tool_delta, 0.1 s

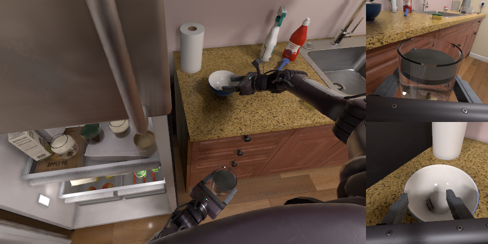R 207 598 653, -69 50 52, 60 0 80, 66. L 146 698 239, 70 22 68, 70 0 -72, 82. Camera 876, 0 81 59, 100 0 0

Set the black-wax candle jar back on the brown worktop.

R497481465509500495534 L501501500500500500490
